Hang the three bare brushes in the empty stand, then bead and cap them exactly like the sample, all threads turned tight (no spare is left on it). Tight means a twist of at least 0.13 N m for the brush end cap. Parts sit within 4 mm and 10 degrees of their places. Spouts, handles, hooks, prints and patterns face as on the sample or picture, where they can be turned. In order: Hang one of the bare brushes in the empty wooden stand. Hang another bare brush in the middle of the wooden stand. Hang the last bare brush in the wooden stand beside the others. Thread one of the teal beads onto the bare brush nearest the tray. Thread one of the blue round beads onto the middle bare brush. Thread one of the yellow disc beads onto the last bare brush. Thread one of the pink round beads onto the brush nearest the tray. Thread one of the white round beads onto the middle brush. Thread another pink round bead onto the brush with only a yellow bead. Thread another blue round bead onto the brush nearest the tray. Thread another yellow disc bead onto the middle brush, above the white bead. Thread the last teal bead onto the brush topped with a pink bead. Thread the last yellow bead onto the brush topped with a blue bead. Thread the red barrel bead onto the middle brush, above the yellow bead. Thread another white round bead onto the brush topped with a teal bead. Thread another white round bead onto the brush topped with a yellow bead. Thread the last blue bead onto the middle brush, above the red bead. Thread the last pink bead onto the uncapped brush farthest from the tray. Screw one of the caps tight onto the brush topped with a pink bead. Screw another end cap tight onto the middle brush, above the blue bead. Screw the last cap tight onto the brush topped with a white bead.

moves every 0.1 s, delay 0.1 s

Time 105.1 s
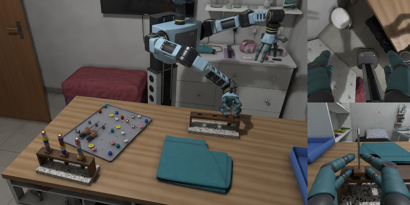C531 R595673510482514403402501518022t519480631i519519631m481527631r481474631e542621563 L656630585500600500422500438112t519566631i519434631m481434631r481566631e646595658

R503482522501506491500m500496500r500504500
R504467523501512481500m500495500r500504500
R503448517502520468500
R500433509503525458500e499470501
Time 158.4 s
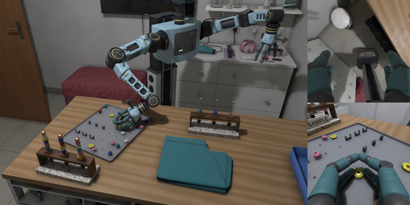C531 R452693515415544470467500594000t519495630i519506630m481517631r481482630e448624567 L656630584500600500422500438112t519566631i519434631m481434631r481566631e646595658

R528467500502494497500
R548464499504489495500t500501500i500498499
R564464498504485494500t500501499
R574465498505483494500m500494498
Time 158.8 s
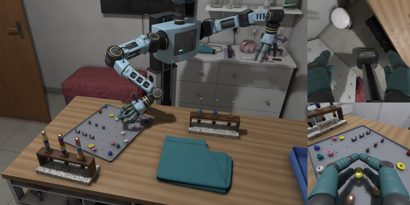C531 R464683514420549464458499591000t519494631i519507630m481518631r481482631e448623567 L656630585500600500422500438112t519566631i519434631m481434631r481566631e646595658

R577466498504482494500
R573468498504483495500e526499476
R566471498503485496500i500497499e530488475 Le499499499
R560473498502486497500e532482475
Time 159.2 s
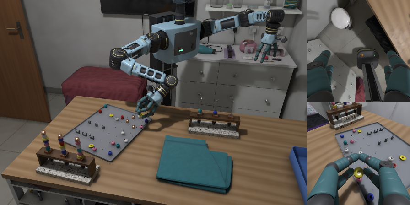C531 R488674513431555453442498582000t519494630i519507630m481518631r481482631e455623561 L656630584500600500422500438112t519566631i519434631m481434631r481566631e646595658

R563470498501485497500t500502499e536478475 Le499498499
R570467497500483497500e542479476
R578465497500482497500t500502500i500497499e548479476
R582464497499481497500e554478478
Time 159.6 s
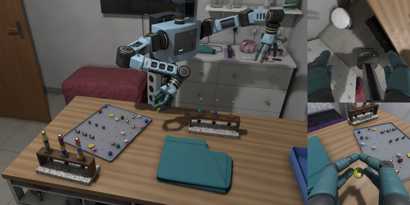C531 R509664511442558443429499570000t519494630i519507630m481518631r481482631e467617553 L656630585500600500422500438112t519566631i519434631m481434631r481566631e646594658

R584464497499480498500e556468483
R585464498498480498500t500502499e559464488
R584464498497480499500
R584464498496480500500
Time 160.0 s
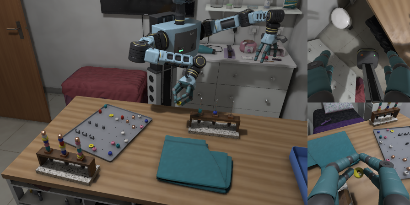C531 R536653510456558431416501554000t519494630i519507630m481518631r481482631e485607549 L656630584500600500422500438112t519566631i519434631m481434631r481566631e646595658

R585468497495479500500
R586473497495479501500
R588480497494479501500
R589489497493480502500
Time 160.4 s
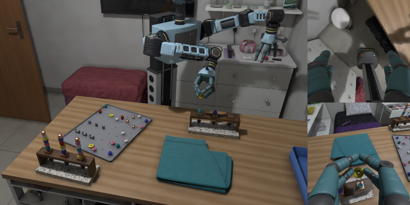C531 R563644508471554421406502535000t519494630i519507630m481518631r481482631e503602549 L656630585500600500422500438112t519566631i519434631m481434631r481566631e646595658

R584498497492481502500
R575505498492482503500
R558508499493485502500
R541509499495489502500
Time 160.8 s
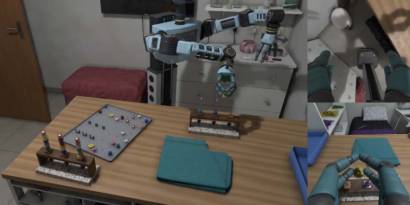C531 R588644507485546413402500517000t519494630i519507630m481518631r481482631e521603553 L656630585500600500422500438112t519566631i519434631m481434631r481566631e646595658

R524507499497493501500
hold
R504503500
hold
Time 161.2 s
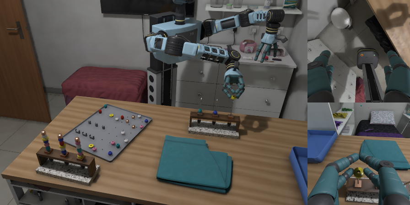C531 R594646507489544411401499512000t519494630i519507630m481518631r481482631e525604554 L656630585500600500422500438112t519566631i519434631m481434631r481566631e646595658

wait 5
R498500500
hold
hold
R498499501
hold
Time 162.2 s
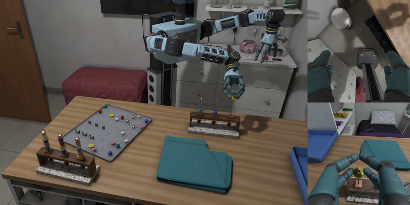C531 R594646507490544411401500511000t519494630i519507630m481518631r481482631e525605554 L656630585500600500422500438112t519566631i519434631m481434631r481566631e646595658

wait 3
R499504500
R500509500
R500514500
R499519501
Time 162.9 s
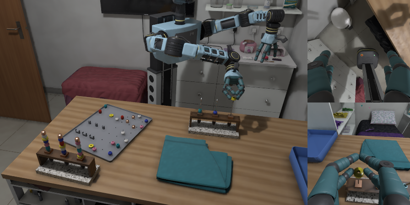C531 R594648507490544411401500511000t519494630i519507630m481518631r481482631e525606554 L656630585500600500422500438112t519566631i519434631m481434631r481566631e646595658

R499528501
R498536501
R499542501
R499544501
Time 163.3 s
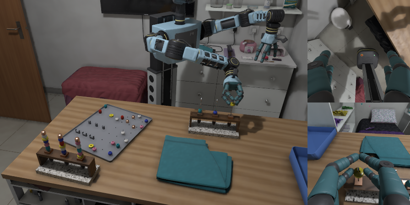C531 R594658507489544411401500512000t519494630i519507630m481518631r481482631e527610554 L656630585500600500422500438112t519566631i519434631m481434631r481566631e646595658

R499539501
R499530501
R499518501
R499509501
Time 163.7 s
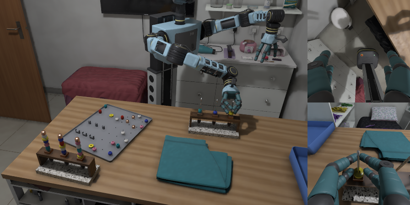C531 R594668507489544411401499512000t519494630i519507630m481518631r481482631e528615554 L656630585500600500422500438112t519566631i519434631m481434631r481566631e646595658

hold
hold
hold
hold
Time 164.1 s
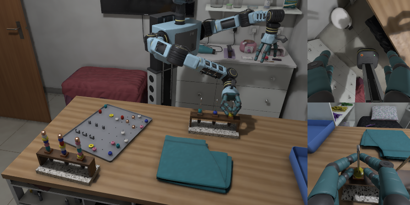C531 R594670507490544411401500511000t519494630i519507630m481518631r481482631e529616554 L656630585500600500422500438112t519566631i519434631m481434631r481566631e646595658

hold
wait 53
Rt500501499i500498499m500495498r500504499
Rt500494500i500504500m500499499r500501499
Rt500486501i500512501m500503500r500497500
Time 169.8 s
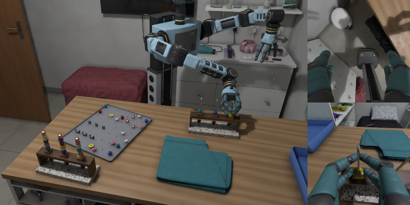C531 R594670507490544411401500511000t519494630i519507630m481518631r481482631e529616554 L656630585500600500422500438112t519566631i519434631m481434631r481566631e646595658

Rt500484501i500515501m500505500r500496500
Rm500505500r500496500
R499499502t500495500i500507500m500503500
R500498508
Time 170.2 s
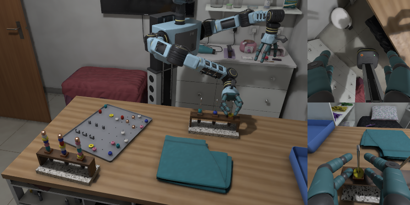C531 R594670507490544411401500511027t519478631i519521631m481522631r481478631e529616554 L656630585500600500422500438112t519566631i519434631m481434631r481566631e646595658

R500497517
R498494531
R491493542e498491500
R469493540502500499500e481486492
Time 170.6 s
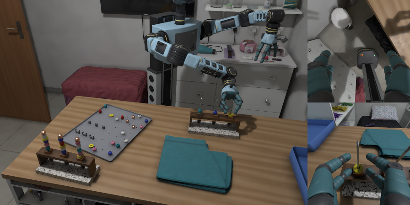C531 R594669512490544411401500511030t519477631i519523631m481523631r481477631e529615554 L656630585500600500422500438112t519566631i519434631m481434631r481566631e646595658

R445495532504500499500e459486484
R424498523505500499500e439485480
R414499518506500500500e428488482
R410500512506500500500
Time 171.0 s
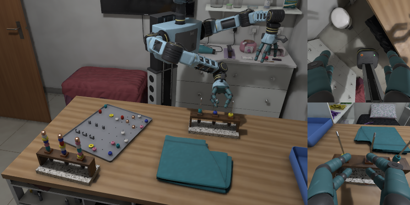C531 R578668522491547412400501510030t519477631i519523631m481523631r481477631e513610549 L656630585500600500422500438112t519566631i519434631m481434631r481566631e646595658

R409501506506501500500
R410502494506501500500
R412504484507501500500
R417506472507500500500
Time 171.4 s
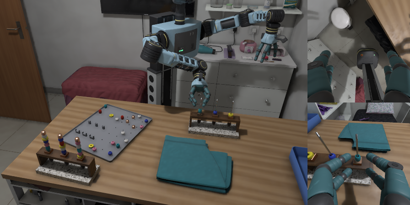C531 R554668523492551415400500509030t519477631i519523631m481523631r481477631e492609547 L656630585500600500422500438112t519566631i519434631m481434631r481566631e646595658

R420507464507500500500e398530539
R423508457506500500500
R424507454505500500500
R423507453504500500500
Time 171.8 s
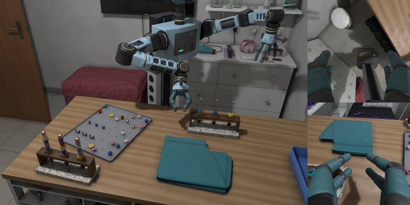C531 R526671511493559420400500509030t519477631i519523631m481523631r481477631e454619562 L656630585500600500422500438112t519566631i519434631m481434631r481566631e646595658

R423507454504500500500e450520552
R421507456504500500500e462515548
R420507458505500500500e471511542
R419506460505499499500
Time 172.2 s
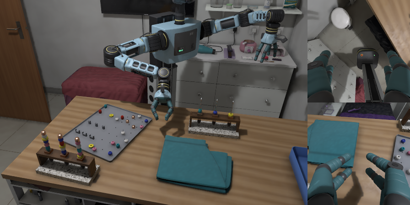C531 R503674496493563423400500508030t519477631i519523631m481523631r481477631e440625577 L656630585500600500422500438112t519566631i519434631m481434631r481566631e646595658

R418506463505499499500
R417506465505499499500
R416506468505500499500e493502515
R416505470504500499500e496502509
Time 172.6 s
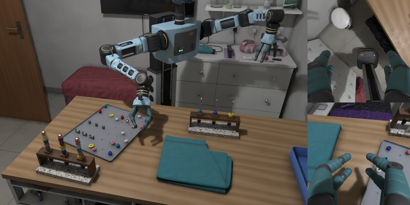C531 R480676486494568427400500507030t519477631i519523631m481523631r481477631e436626585 L656630584500600500422500438112t519566631i519434631m481434631r481566631e646595658

R415506472504500499500e499500502
R415506472504500500500e503498493
R416507473505500500500e507495486
R424512476504500499500e511496476
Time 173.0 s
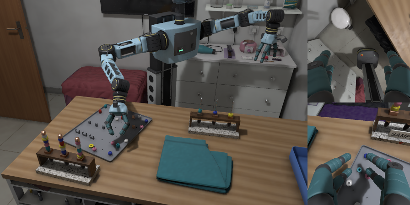C531 R451679475495573431400500507030t519477631i519523631m481523631r481477631e435626586 L656630584500600500422500438112t519566631i519434631m481434631r481566631e646595658

R435518479504500499500e515497472
R455520485502500500500
R473519491
R489513496
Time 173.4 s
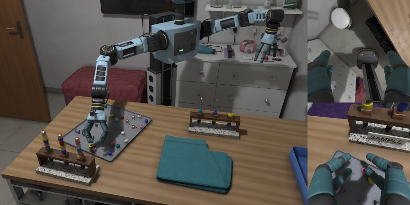C531 R432685469497576435400501506030t519477631i519523631m481523631r481477631e438625580 L656630584500600500422500438112t519566631i519434631m481434631r481566631e646595658

R496507499
hold
hold
hold
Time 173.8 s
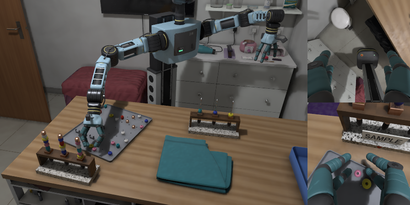C531 R429688468496575435400500506030t519477631i519523631m481523631r481477631e440625577 L656630585500600500422500438112t519566631i519434631m481434631r481566631e646595658

hold
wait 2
R503498502
R503497502
hold
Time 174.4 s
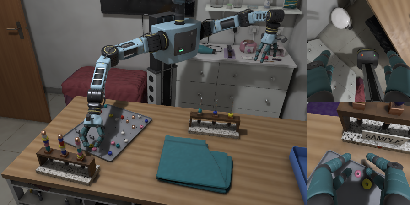C531 R430688468496576435400500506030t519477631i519523631m481523631r481477631e440625577 L656630584500600500422500438112t519566631i519434631m481434631r481566631e646595658

R501498502
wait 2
R501505504t500501500i500498500m500498500r500501500
R502511506t500505499i500493498m500493498r500506499
R501516506t500501500i500499500m500499500r500502500
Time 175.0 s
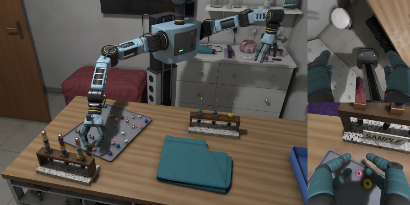C531 R430689468496576435400500506030t519477631i519523631m481523631r481477631e440625578 L656630584500600500422500438112t519566631i519434631m481434631r481566631e646595658

R501517505
R500513503
hold
R500502502
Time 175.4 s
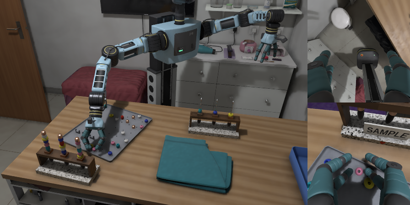C531 R430694469496576435400500506027t519478631i519521631m481521631r481479631e440625577 L656630584500600500422500438112t519566631i519434631m481434631r481566631e646595658

hold
hold
hold
Rt500505500i500495500m500495500r500504500
R501499501
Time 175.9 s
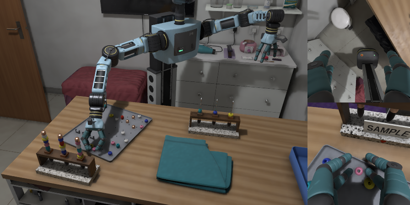C531 R430695469496575435400500506027t519478631i519521631m481521631r481479631e440625577 L656630585500600500422500438112t519566631i519434631m481434631r481566631e646595658

Rt500505500i500495500m500495500
Rt500505500i500495500m500495500r500504500e502496497
Rt500505500i500495500m500495500
Rt500505500i500495500m500498500r500501500
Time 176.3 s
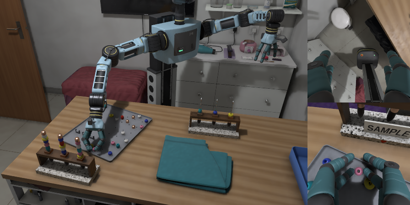C531 R430695469496576435400500506014t519485631i519515631m481516631r481483631e441625576 L656630584500600500422500438112t519566631i519434631m481434631r481566631e646595658

Rt500505500i500495500m500501500r500499500
R501497501t500505500i500495500
R501491502t500505500i500495500
R503482503t500505500i500495500
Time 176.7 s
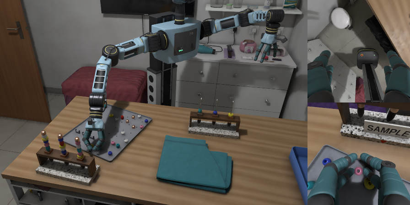C531 R430695469496576435400500506002t519491631i519510631m481516631r481482631e441624576 L656630584500600500422500438112t519566631i519434631m481434631r481566631e646595658

R515474507500499500500t500501500i500499500m500498500r500501500
R531468512t500504498i500494497m500492497r500507498
R551465519500498500500t500502500i500496500m500495500r500504500
R567464524499498500500t500502500m500495500r500504500
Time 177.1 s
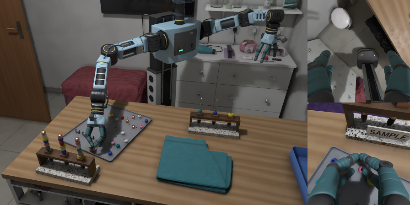C531 R436687471497576435400500505000t519494631i519507631m481513630r481485630e437623582 L656630584500600500422500438112t519566631i519434631m481434631r481566631e646595658

R577465527499497500500i500497500m500497501r500503501e491499518
R583465528499497500500m500496500r500504500e495500510
R585465529500497500500m500495500r500504500e499500502
R586466530500497500500m500495500r500504500e503500494
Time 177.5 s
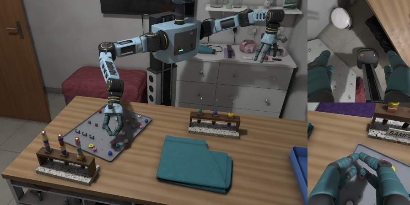C531 R459677479498575434400500503000t519494632i519507632m481508631r481489631e435623587 L656630585500600500422500438112t519566631i519434631m481434631r481566631e646595658

R586467530500497500500r500504500
R586467530500497499500r500504500
R586467530500497499500t500503499i500495498m500498499r500502499
R586467530500496499500t500505498i500492497m500494498r500505498
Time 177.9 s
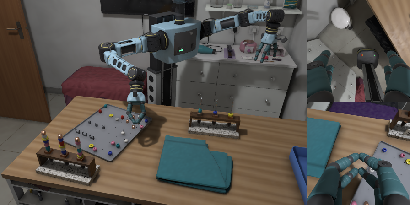C531 R482668487500575434400500500000t519494632i519507632m481506632r481492631e436623584 L656630584500600500422500438112t519566631i519434631m481434631r481566631e646594658

R586468531r500504498
R586468531501496500500t500505498m500495498
R586468531i500493497
R586468531500496500500
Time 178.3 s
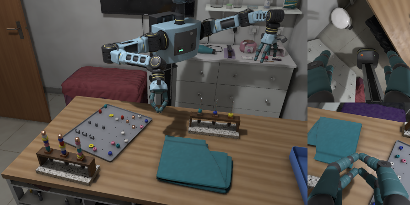C531 R512657497502575434400500497000t519494632i519506632m481505631r481492631e446619569 L656630584500600500422500438112t519566631i519434631m481434631r481566631e646594658

R586468531t500504498i500494497e557482453
R584469530500496500500
R579476529500497500500
R571485526500497500500
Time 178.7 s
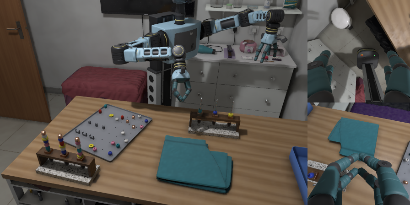C531 R539647506504576435400500493000t519494632i519506632m481505631r481492631e464614555 L656630584500600500422500438112t519566631i519434631m481434631r481566631e646594658

R557495522i500494497
R541501516t500503498
R523503510r500504498
R510502505500499499500
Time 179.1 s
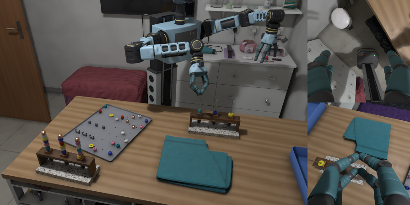C531 R555645511505576435400500492000t519494631i519506632m481505631r481492631e476611550 L656630585500600500422500438112t519566631i519434631m481434631r481566631e646594658

R503501503i500495497
hold
hold
Rt500503499
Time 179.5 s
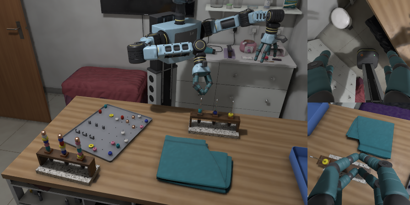C531 R558646513506576435400500491000t519494631i519506631m481505631r481492631e478611550 L656630585500600500422500438112t519566631i519434631m481434631r481566631e646594658

Ri500495498
Rt500502499
R499499500
R498500500
hold
Ri500496498m500496498
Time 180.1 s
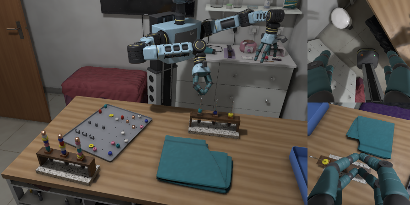C531 R558646512506576435400500491000t519494631i519506631m481505631r481492631e478611550 L656630585500600500422500438112t519566631i519434631m481434631r481566631e646594658

Rr500503498
Rm500497498
hold
Rm500497498
R500495501t500500499i500498499m500499499r500502499
R500488501t500492500i500506500m500507500r500495500
R490486499t500484501i500515501m500515501r500488501
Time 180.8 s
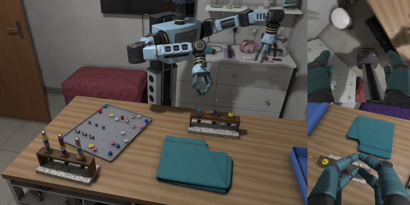C531 R558645512507576435400500491000t519492631i519507631m481506631r481491630e478611550 L656630585500600500422500438112t519566631i519434631m481434631r481566631e646594658

R473490494t500484501i500517501m500517501r500486501
R453501487t500490500i500512500m500512500
R436513482r500495500
R425523478t500500499i500502500
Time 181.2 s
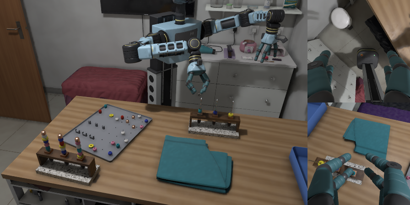C531 R549643510507576435400501490030t519477631i519522631m481521631r481478631e472612552 L656630585500600500422500438112t519566631i519434631m481434631r481566631e646594658

R419528477500501501500t500501500i500500499
R418530477i500499500
R418530477r500501500
R418530477
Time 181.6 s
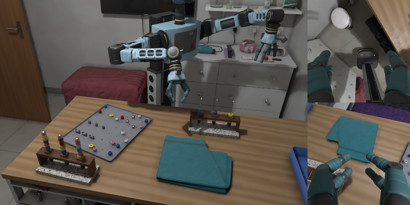C531 R525652502506576435400500491029t519477631i519523631m481522631r481478631e452618563 L656630584500600500422500438112t519566631i519434631m481434631r481566631e646595658

R418530477499501500500t500501500i500499500m500499500e463512549
R417530477e470512546
R417531478
R418530478500501500500
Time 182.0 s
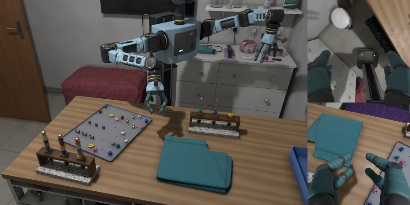C531 R496663493506575435400500491028t519478631i519522631m481522631r481478631e437622582 L656630584500600500422500438112t519566631i519434631m481434631r481566631e646595658

R418531478
R418530477e491504521
R417530477499501501500
R422532478
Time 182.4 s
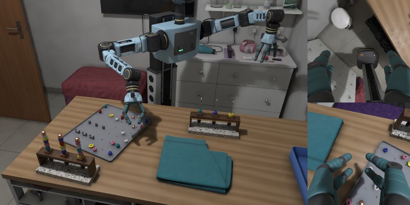C531 R474672486506576435400501492028t519478631i519522631m481521631r481479631e434623588 L656630585500600500422500438112t519566631i519434631m481434631r481566631e646594658

R430536481
R447536486
R466532492
R483524496
